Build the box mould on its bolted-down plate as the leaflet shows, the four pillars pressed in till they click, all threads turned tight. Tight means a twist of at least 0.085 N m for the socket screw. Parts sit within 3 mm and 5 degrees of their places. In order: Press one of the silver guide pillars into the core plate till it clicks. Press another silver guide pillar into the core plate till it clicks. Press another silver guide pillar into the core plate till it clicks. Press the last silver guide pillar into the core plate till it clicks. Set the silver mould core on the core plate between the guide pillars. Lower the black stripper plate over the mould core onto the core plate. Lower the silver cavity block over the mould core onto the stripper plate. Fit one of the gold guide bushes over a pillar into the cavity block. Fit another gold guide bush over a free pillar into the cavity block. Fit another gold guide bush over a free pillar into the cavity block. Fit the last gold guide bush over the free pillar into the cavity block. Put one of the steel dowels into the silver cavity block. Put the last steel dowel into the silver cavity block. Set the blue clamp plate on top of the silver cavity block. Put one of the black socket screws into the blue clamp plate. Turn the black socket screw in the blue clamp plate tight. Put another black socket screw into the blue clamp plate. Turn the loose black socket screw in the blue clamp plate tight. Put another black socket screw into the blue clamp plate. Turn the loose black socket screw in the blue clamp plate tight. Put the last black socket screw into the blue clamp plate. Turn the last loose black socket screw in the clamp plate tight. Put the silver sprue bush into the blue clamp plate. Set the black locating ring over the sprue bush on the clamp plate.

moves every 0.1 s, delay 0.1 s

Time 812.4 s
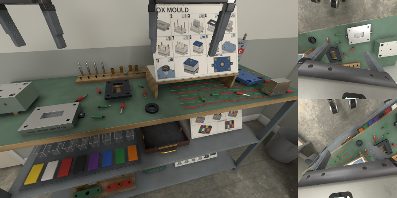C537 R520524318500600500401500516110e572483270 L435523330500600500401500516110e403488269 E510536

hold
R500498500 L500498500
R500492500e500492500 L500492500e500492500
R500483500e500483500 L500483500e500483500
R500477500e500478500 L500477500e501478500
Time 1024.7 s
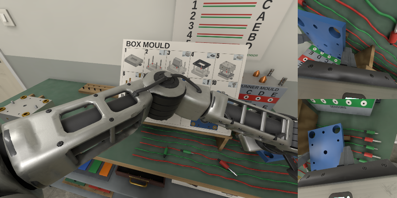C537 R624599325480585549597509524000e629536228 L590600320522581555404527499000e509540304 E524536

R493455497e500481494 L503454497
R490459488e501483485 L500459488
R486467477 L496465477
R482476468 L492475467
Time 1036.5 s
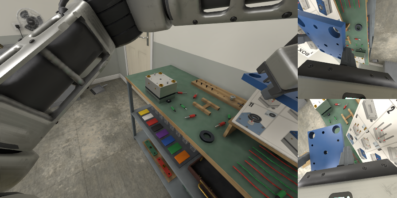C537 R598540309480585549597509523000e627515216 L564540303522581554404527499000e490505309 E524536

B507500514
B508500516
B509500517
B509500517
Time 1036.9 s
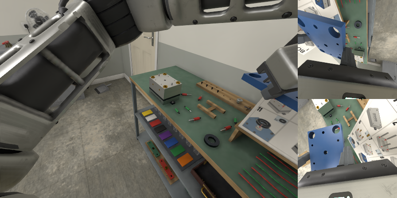C537 R598540309480585549597509523000e627515217 L564540303522581554404527499000e489505310 E524536

B509500517
B508500517
B508500516
B508500515
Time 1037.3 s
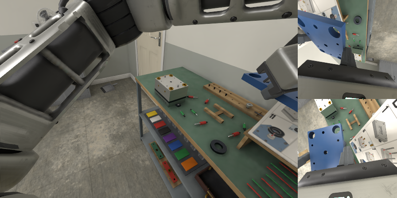C537 R598540309480585549597509523000e627515216 L564540303522581554404527499000e490505309 E524536

B508500514
B507500513
B505500511
B504500508
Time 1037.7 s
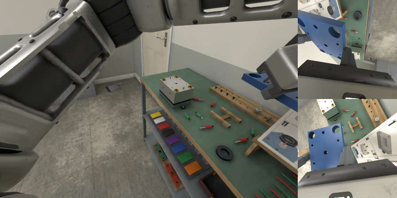C537 R598540309480585549597509523000e627515216 L564540303522581554404527499000e490505309 E524536

B503500506
hold
B501500502
B501500502
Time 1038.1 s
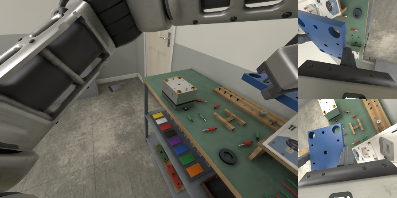C537 R598540309480585549597509523000e627515216 L564540303522581554404527499000e490505309 E524536

B502500504
B503500506
B505500509
B506500511
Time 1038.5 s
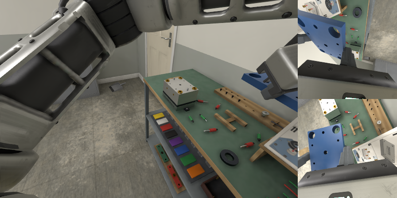C537 R598540309480585549597509523000e627515216 L564540304522581554404527499000e490505310 E524536

B507500513
B507500515
B508501516
B509501517
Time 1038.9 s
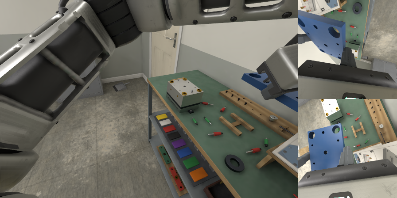C537 R598540309480585549597509523000e627515216 L564540304522581554404527499000e490505310 E524536

B509500517
B509500517
B508500516
B508500516
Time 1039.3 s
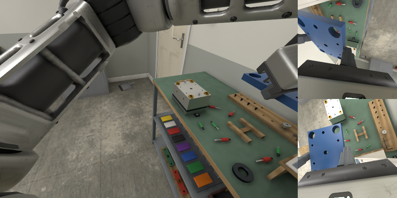C537 R598540309480585549597509523000e627515216 L564540303522581554404527499000e490505310 E524536

B507500515
B507500513
B506500511
B505500510
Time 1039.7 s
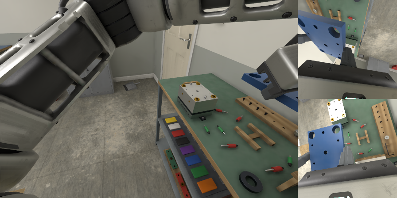C537 R598540309480585549597509523000e627515216 L564540303522581554404527499000e490505309 E524536

B504500508
B502500505
hold
B504500508
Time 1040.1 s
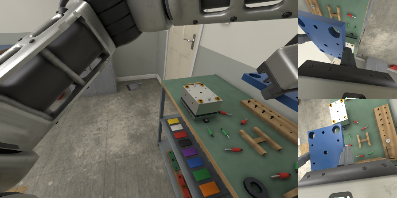C537 R598540309480585549597509523000e627515216 L564540303522581554404527499000e490505309 E524536

B512500522
R494498502 B518501533
B517501532
B509500518
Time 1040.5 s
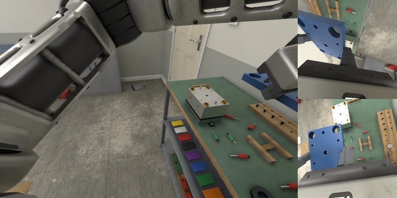C537 R597540309480585549597509523000e627515216 L564540303522581554404527499000e490505310 E524536

R494496496
hold
hold
hold
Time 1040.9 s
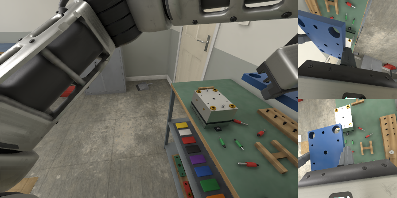C537 R598539309480585549597509523000e627515216 L564540304522581554404527499000e490505310 E524536

hold
hold
hold
hold
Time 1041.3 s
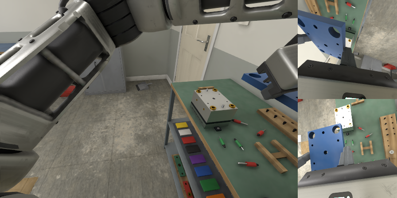C537 R597539309480585549597509523000e627515216 L564540303522581554404527499000e490505309 E524536

E495500
E477500
E448500
E415500
E385500
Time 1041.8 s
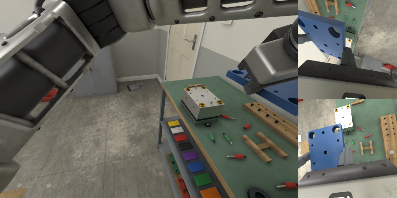C537 R587539320474585546593509535000e628515231 L554540310515581556405527487000e480505307 E517536

E362500
E348500
E344500
E350500
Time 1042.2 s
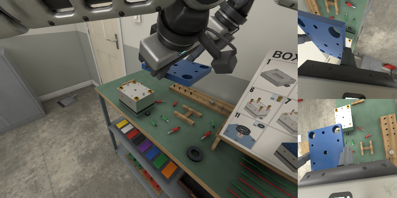C537 R523539350453585524559509580000e606515299 L501540324482581556427527437000e441505281 E484536

E367500
E392500
E425500
hold
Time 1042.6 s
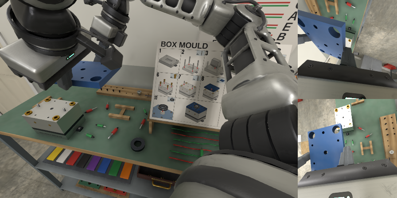C537 R456539342448585496507509599000e554515342 L451540308455581538472527408000e423505239 E452536

hold
hold
hold
hold
hold
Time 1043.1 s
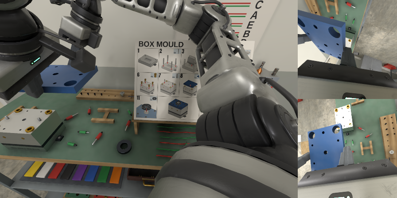C537 R445539336448585491497509600000e543515346 L444540302452581533481527406000e423505231 E446536

hold
R489505496499499501500 L490504505
R478512498 L479512507
R469518500 L470518509502501500500
R466519500 L467520509
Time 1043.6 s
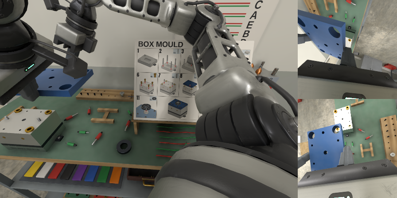C537 R440543337448585491498509600000e539515346 L438544303452581533481527406000e420507230 E446536

R465520500 L466520509
R465520500 L465520509
R464520500 L464520510
R464520500499499501500 L465520510502502500500e488514491
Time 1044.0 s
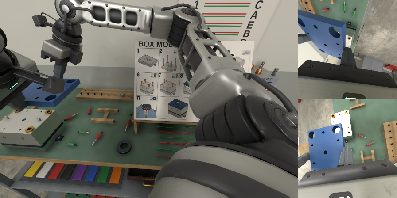C537 R425553340448585491498509600000e527516346 L423553306452581533481527406000e414514226 E446536

R464520500 L465520510e489512490
R464520500 L466520509
R464520500498499501500 L466520510
R464520500 L466520510
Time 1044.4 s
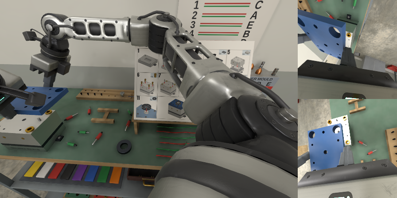C537 R410563342448585491498509600000e513519344 L408563308452581533480527406000e409520223 E446536

R463520500499500501500 L465520510
R463520499 L466520509
R464520499 L466519509502502501500
R466519499 L469518509e498511499
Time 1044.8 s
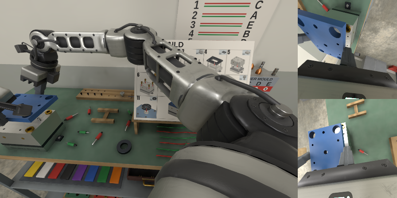C537 R396572345448585492499509600000e498525339 L393573310452581533480527406000e407528221 E446536

R475518498 L478518508
R485517496 L488516506
R493509495 L497508505
R496501494
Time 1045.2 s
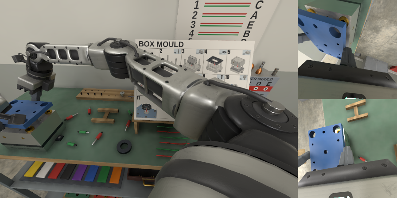C537 R387580346448585492499509600000e486532332 L384581312452581534479527406000e406533221 E446536

hold
hold
hold
R498499492498498501500 L503498503502500500500
R497500491498497501500 L503499502502499500500
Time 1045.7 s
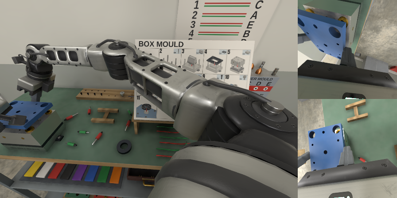C537 R387581346448585492499509600000e485533331 L384582312452581534479527406000e406533221 E446536

R497501492 L503500502
R498501492499497501500 L503501503
R498502493 L503502503
R498503493 L503502504
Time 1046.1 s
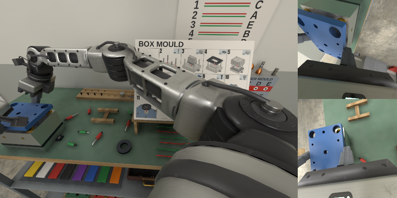C537 R386583346448585491497509600000e485534331 L384584311451581533481527406000e406534221 E446536

L502500504
R499499493
hold
hold
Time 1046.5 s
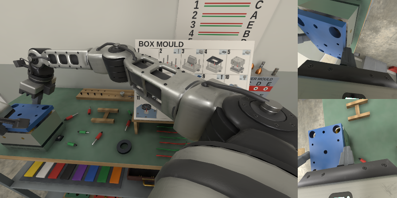C537 R386584346448585491497509600000e485534331 L384585311451581533481527406000e406535221 E446536

hold
R498502493 L503501504
R498506493 L503505504
R498506493 L502505504
R498502493 L502501504
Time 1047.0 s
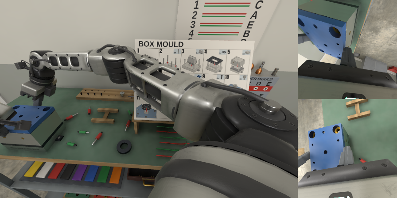C537 R386586346448585491497509600000e484535331 L384587311451581533481527406000e406536221 E446536

hold
hold
R499500496 L502499501
R499500500 L502499497
R500500504 L501499494
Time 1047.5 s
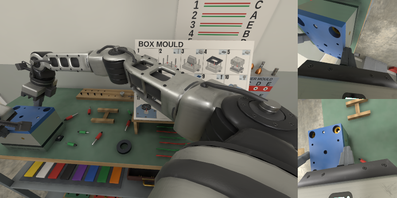C537 R386587346448585490497509600000e484536331 L384587311451581533480527406000e406536221 E446536

R500498507 L500497492
R500490505 L500489494
R502482503500501500500 L501481496e499486497
R512478507500502497500 L503480487498498497500
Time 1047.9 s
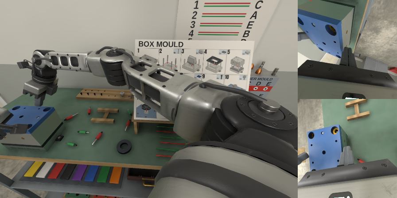C537 R386586348448584489496510599000e483536330 L385586309452580535480528406000e404535218 E446536

R523479514501504495526e515480512 L505483474497497494500
R528482516501504494500 L508487461496496492500
R528487515501503494500 L510490452495495491500
R517494509 L511492448495495491500
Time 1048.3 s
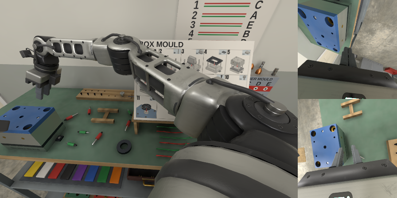C537 R394577353452587492501509600026e489529334 L387578299456585530485526405000e401530211 E446536

R506498503500501499500 L511492448495495491500
L511492448495495491500
L511491448494495490500
L512491447494495490500e498494461
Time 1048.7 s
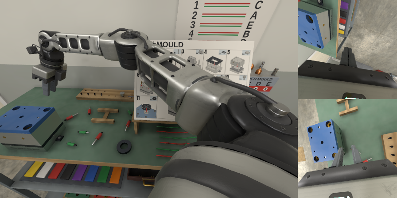C537 R398575355455589493503509600026e492527336 L392574277466591522495522402000e398528194 E446536

L512491447494495490500e500494460
L512491448495495491500
L512491448495494491500
L511491448494494490500
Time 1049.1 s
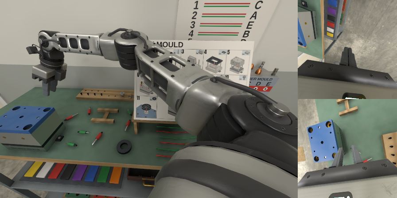C537 R398575355455589493503509600026e492527336 L398570255478597513505515401000e398526177 E446536

L511490448494495490500
L512490448495495490500
L512491449495495491500
L510492456495496492500
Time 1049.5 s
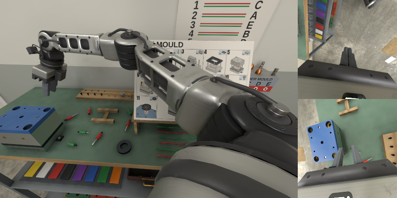C537 R398575355455589493503509600026e492527336 L403566233491599505514507401000e402527160 E446536

L508494465496497493500
R500500501 L505496480
hold
L500500500
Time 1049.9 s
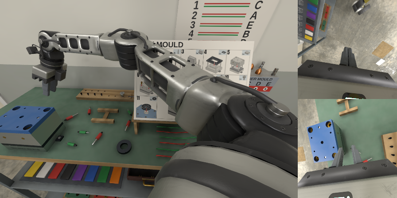C537 R398575355455589493503509600026e492527336 L407563218499600501519501402000e406529149 E446536

hold
hold
hold
B500500503
B500500513
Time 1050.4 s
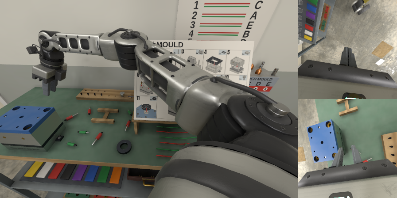C537 R398575355455589493503509600026e492527336 L407563218500600500519500402000e406529149 E446536

B500500526
R499500498 B500500540
L500500499 B500500552
R499500499 L500500498 B500500563
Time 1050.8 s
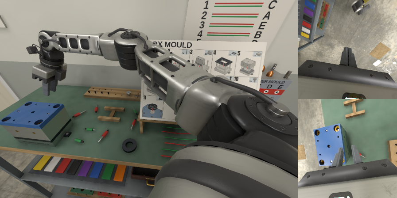C537 R398575355454589493503509600026e492527336 L407563218500600500519500402000e406529149 E446536

B500500570
R499500499 L500500499500499500500 B500500574
B500500575
R500500500500499500500 B500500574
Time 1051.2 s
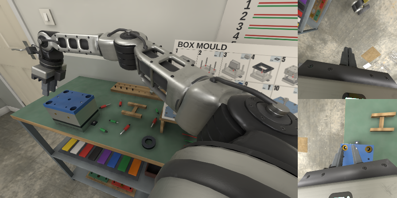C537 R398575355455589493503509600026e491527336 L407563218500600500519500402000e407529148 E446536

B500500570
R500499500500500500500 B500500563
B500500553
R501500501 L500500501 B500500542
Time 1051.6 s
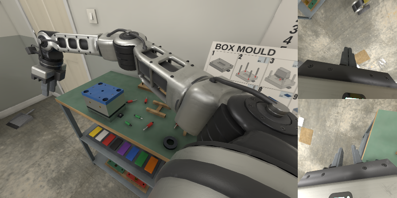C537 R398575354455589493502509600026e491528336 L407563218500600500519501402000e407529148 E446536

B500500529
R501500502 B500500515
R501500502 L500500501 B503500504
B510500500
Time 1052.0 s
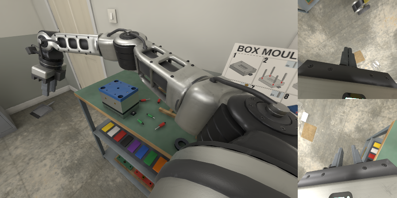C537 R398575355455589493503509600026e491527336 L407563218500600501519501402000e407529148 E446536

R500501501 B520500500
B530500500
B540500500
B549500501
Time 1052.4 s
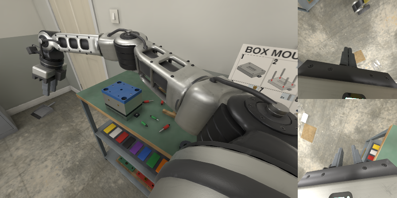C537 R398575355455589493503509600026e491528336 L407563218499600500520501402000e406529149 E446536

B556500501
B561500501
B564500501
B567500501
